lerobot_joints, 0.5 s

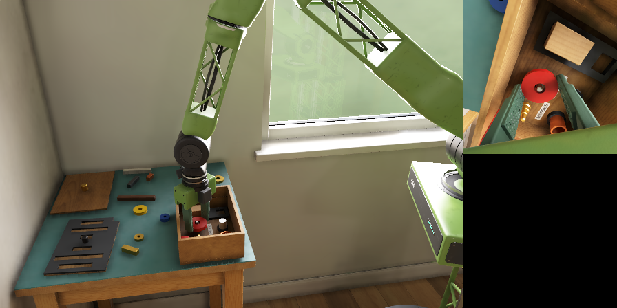R joints -10 48 116 0 17 39, 766 125 30, 0 0 -100, -48 -88 0, 52. Torso joints 669. Base. Camera 494 939 681, 19 -87 -45, -98 -21 0
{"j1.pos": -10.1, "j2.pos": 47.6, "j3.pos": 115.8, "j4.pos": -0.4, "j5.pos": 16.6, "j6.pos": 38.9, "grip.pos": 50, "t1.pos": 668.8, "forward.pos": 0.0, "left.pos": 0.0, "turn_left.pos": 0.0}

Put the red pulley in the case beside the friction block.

{"j1.pos": -10.1, "j2.pos": 48.6, "j3.pos": 115.8, "j4.pos": -0.4, "j5.pos": 15.6, "j6.pos": 38.9, "grip.pos": 41, "t1.pos": 668.8, "forward.pos": 0.0, "left.pos": 0.0, "turn_left.pos": 0.0}
